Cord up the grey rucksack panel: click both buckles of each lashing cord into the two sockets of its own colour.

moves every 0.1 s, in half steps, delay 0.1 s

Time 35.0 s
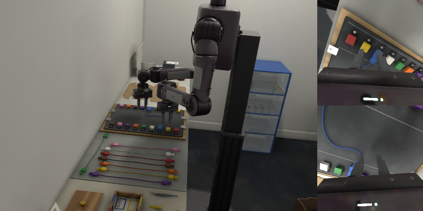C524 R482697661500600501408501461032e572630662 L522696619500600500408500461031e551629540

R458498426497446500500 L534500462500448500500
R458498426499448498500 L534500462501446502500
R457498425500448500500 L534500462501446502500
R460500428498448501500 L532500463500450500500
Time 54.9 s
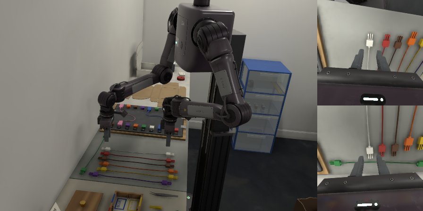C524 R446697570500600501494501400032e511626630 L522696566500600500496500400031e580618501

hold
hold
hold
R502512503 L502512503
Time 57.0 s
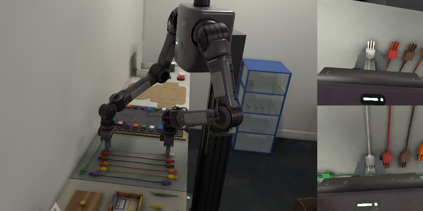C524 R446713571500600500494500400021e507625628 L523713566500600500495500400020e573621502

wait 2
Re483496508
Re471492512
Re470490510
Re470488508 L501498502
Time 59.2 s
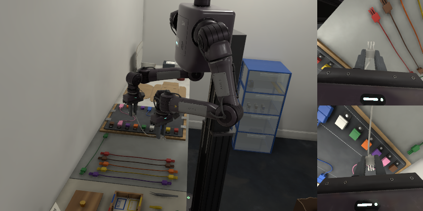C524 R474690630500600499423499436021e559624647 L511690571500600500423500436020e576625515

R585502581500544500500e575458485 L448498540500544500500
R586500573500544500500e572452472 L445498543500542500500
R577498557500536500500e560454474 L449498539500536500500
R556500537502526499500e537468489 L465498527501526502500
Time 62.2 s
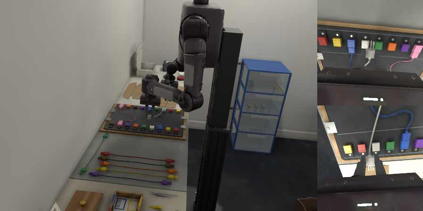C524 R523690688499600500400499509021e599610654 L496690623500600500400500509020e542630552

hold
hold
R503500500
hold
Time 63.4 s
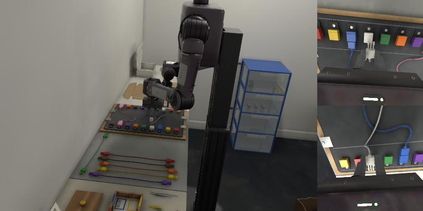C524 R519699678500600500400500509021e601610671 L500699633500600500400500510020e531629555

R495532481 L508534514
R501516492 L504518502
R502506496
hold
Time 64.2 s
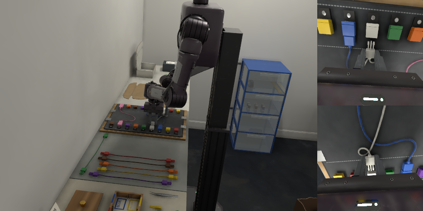C524 R517708673500600500400500509021e597612677 L502708638500600500401500510020e525629557

R500498500 L504498495
R500498507e498502504 L503498488
R503498513 L501500482
R505498519 L499500478
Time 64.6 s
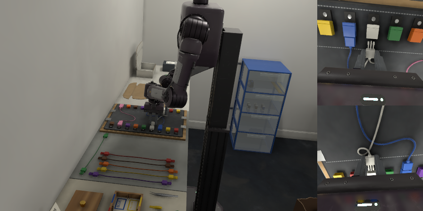C524 R517707674500600501401500510021e597612677 L502707637500600500401500510020e525629556

R504498522 L498498474
R504498522 L499498473
R504498522 L500500470498500501500
R503498523 L499498473
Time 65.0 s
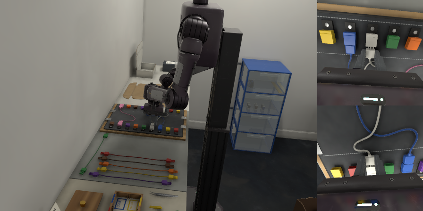C524 R518707679500600500401500510021e597612675 L501707632500600500401500510020e527629552

R505498529 L498500468
R506498534 L499500463
R505498536 L498500461
hold
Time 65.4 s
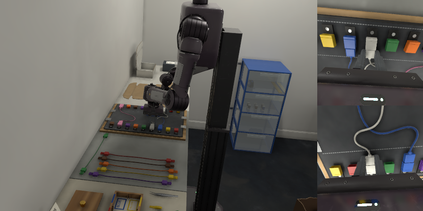C524 R518707680500600497400500509021e597613671 L501707631500600504401500510021e527629548

hold
R505498526 L499500473
R502498516 L501500482
R501498504 L502500493
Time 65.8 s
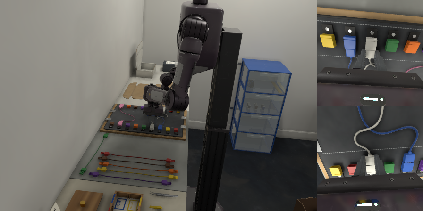C524 R518707680500600497400500509021e597613671 L501707630500600504401500510020e527629548

R501498494 L502498503
R501498492 L504498505
hold
hold
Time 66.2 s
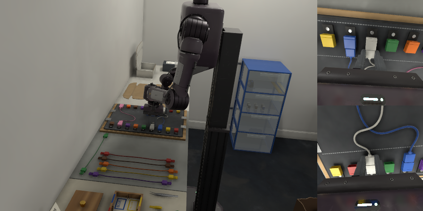C524 R518708680500600500400500510021e597612673 L501708630500600501400500510020e527629550

hold
hold
hold
R502498496 L504498502
R502498499503500500511 L503498500500500500511
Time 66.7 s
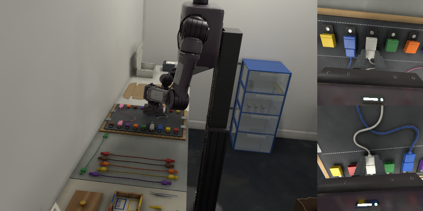C524 R518708680500600500400500510021e597613673 L501708630500600501400500510020e527629550

L502498499
L502498499497500500500
hold
L503500498
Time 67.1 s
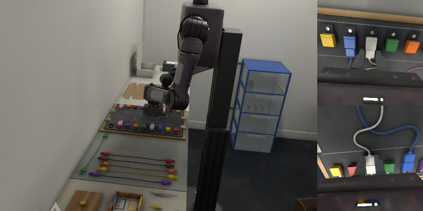C524 R518708680500600500400500510026e597612673 L501707631500600501400500510032e527629550

hold
R502494499500500500500 L502496499
R502478499 L502478499
R499460498 L502460499
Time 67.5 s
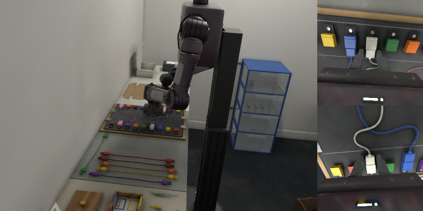C524 R518707680500600500401500510032e597612674 L502707630500600500400500510031e527629551

R494450492500496500500e505496484 L502450493500496500500
R482450483500492500500e496504488 L505450486500490500500
R457468467502482499500e475520507 L506468475500480500500
R432488451500470500500e450538526 L508490464500470500500
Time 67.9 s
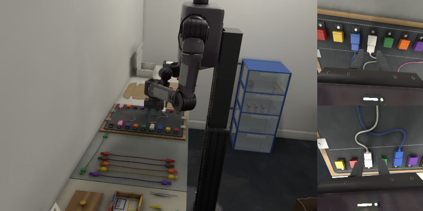C524 R514697677500600500400500505032e598612670 L502696629500600500400500504031e534630551

R416498441500462500500e428548530 L507500454500464500500
R409500434500458500500 L508500451500460500500
R405500432500458500500 L511500449500456500500
R406500431500458500500 L513500447498456501500
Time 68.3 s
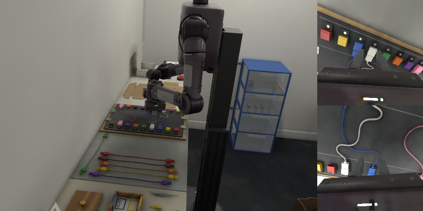C524 R495696664500600501403500476032e583621676 L504696619500600500403500475031e541629544

R408498430500456500500 L514498449500458503500
R406498431500456500500 L511498449501458502500
R405498432498458501500 L509500450500458500500
R405498432498458501500 L511500451500458500500
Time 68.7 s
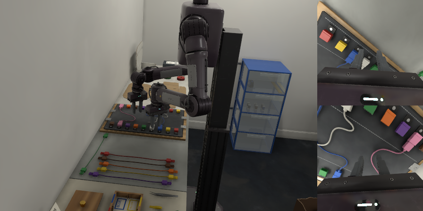C524 R474696649500600501416501445032e560629674 L506696607500600500416500445031e548626533

R408498432500458500500 L512500450500456500500
R409498434500458500500 L512500450500458500500
R411498437498460501500 L512500453500460500500
R419498441498464501500 L511500459500464500500
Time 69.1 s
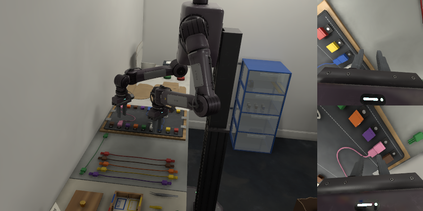C524 R453696634501600501438501421032e535629669 L508696596500600500439500421031e555622525

R443498458498474501500 L510500470500474500500
R466498476498484501500 L505498481498482501500
R485498491498492501500
hold
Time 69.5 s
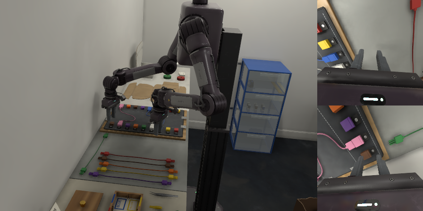C524 R441696625500600501454501411032e518623664 L509696590500600500455500411031e561618521

R502498503500500500500 L504500502500500500500
L503500500
hold
hold
hold
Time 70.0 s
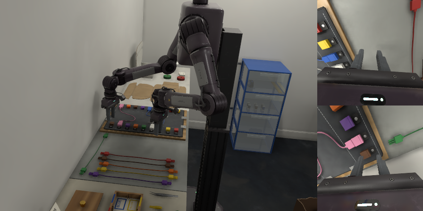C524 R441696626500600501454501411032e518623664 L509696590500600500455500411031e561618521

L502500503
R502498503
hold
L502498503
hold
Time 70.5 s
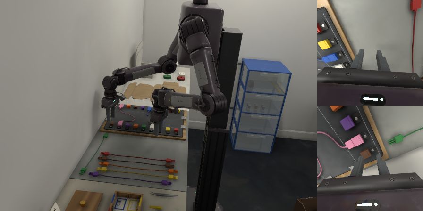C524 R441696626500600501454501411032e518623664 L509696591500600500455500411031e561618521

hold
B500502504
B500506516
L502500499 B499512533
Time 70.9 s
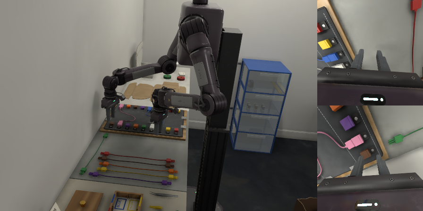C524 R441696625500600501454501411032e517623663 L509696591500600500455500411031e561618521

B498518548
B497523559
B497525565
B497525566
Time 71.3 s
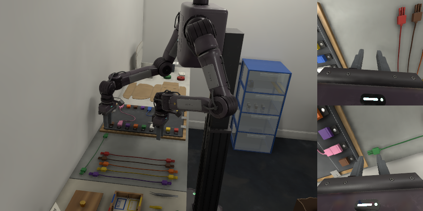C524 R440696602500600501467501406032e511623650 L513696577500600500467500405031e573618514

B497523562
B498520553
B498515540
B499509524
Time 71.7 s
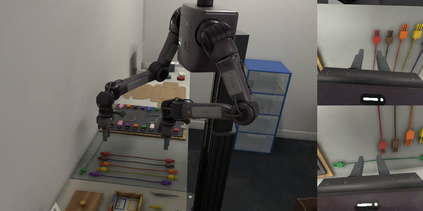C524 R445696568500600501485501401032e505623629 L521696557500600500486500401031e592618508

hold
hold
hold
hold
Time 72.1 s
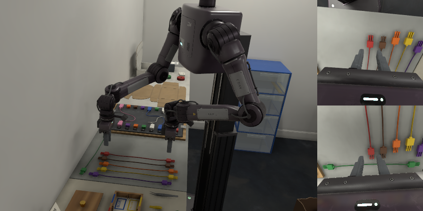C524 R447696561500600501489501401032e504623624 L523696553500600500490500400031e596618507

hold
R503510498 L503512498
R503528498 L503528498
R500548497498498501500 L502548499
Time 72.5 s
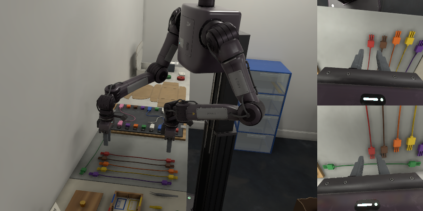C524 R447697561500600501489501401032e504623624 L523697553500600500490500401031e595618507

R499560496 L502562499
R499554498 L502556499
R502540499 L502542499501498502500
R503524500 L504526502
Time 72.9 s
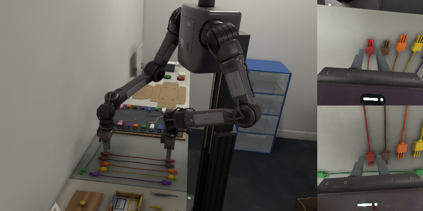C524 R446709560500600501490501401032e500620622 L523709552500600500490500400031e590619504

R504512502 L502512503500500500500
R501504502 L501504502
hold
hold
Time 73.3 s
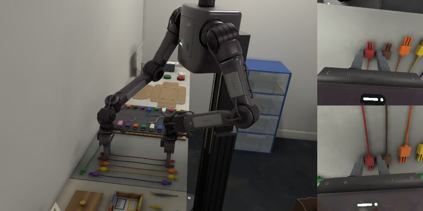C524 R447713560499600500490500401032e499619621 L523713552500600500491500400031e589620504

R502498503500500500468 L502500503500500500468
hold
hold
R501498502 L501498502
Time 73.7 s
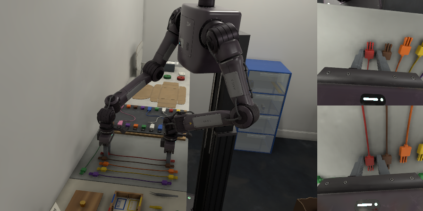C524 R447713560500600500490500401032e499620621 L523713552500600500491500400029e589620504

hold
hold
hold
hold
Re490494497
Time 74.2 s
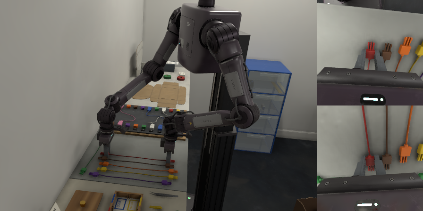C524 R446713560500600500490500401021e499619621 L523713552500600500491500400020e589620504

Re480488497
R501500502e473486498
Re472484496
R501486502 L501486502
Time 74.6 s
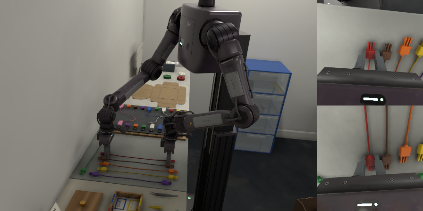C524 R447713560499600501490500400021e496618621 L523713552500600500491500400020e589620504

R501468502 L501466502
R506440508499502498500e508510524 L502440503500502500500
R511410517499506498500e522518529 L505412506500506500500
R517408542500516500500 L507410512498516501500
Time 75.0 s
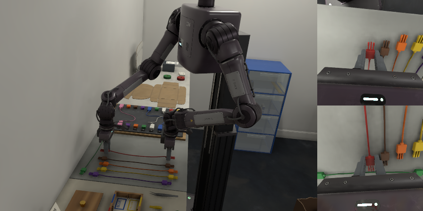C524 R447706560500600500489500401021e495618624 L523706553500600501490501400020e592619505

R528426572500528500500 L509428521498528501500
R536456596502538499500 L509456528499538498500
R539482609502542499500 L508482534499544498500
R544498613502544499500 L505496536500544500500
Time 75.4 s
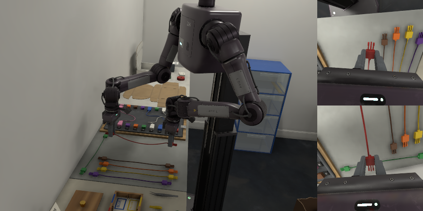C524 R452690574499600499470499404021e511626632 L525690556500600500471500404020e597618507

R548502612502546499500 L504500535500544500500
R551502609500546500500 L504500538500546500500
R553500608500546500500 L502500539500546500500
R554500607502546499500 L500500540500544500500
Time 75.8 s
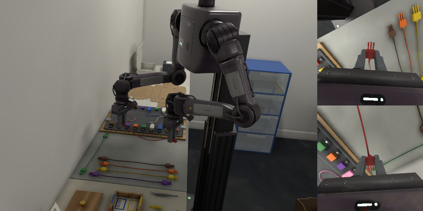C524 R462690598500600499440499420021e533630640 L525690564500600500440500420020e590620506

R555500604502546499500e579488520 L499500541500544500500
R558500602500544500500e575482518 L496500541500546500500
R560500600500544500500e578478513 L495500542500546500500
R559500596500544500500 L495500542500544500500
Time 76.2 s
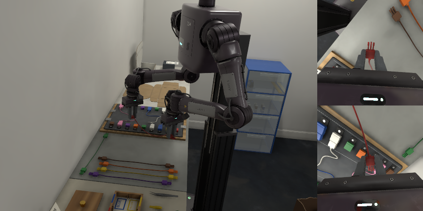C524 R474690621500600499416499446021e552627645 L525690573500600500416500446020e583624510

R557500590502542499500 L493498540500540500500
R546500573502534499500 L494498532500532500500
R531500547500522500500 L496500521500522500500
R517498522500510500500 L497500510500512500500
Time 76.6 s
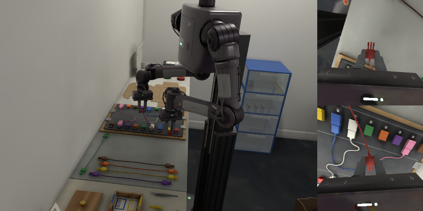C524 R485690641500600499403500474021e566622644 L523690582500600500404500474020e577627516

R508498507
hold
R502500499
hold
